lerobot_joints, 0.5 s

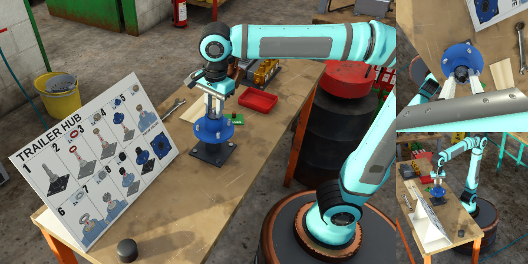R joints -46 -13 105 0 87 125, 384 334 1026, 0 0 -100, 98 18 0, 29. Base. Camera -230 868 1644, 60 -46 -65, -61 -79 -1
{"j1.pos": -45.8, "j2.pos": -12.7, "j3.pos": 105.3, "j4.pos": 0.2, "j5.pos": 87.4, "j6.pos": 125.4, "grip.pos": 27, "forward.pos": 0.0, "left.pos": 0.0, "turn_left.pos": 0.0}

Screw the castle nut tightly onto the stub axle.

{"j1.pos": -45.8, "j2.pos": -12.6, "j3.pos": 105.2, "j4.pos": 0.2, "j5.pos": 87.4, "j6.pos": 133.4, "grip.pos": 0, "forward.pos": 0.1, "left.pos": 0.0, "turn_left.pos": 0.0}
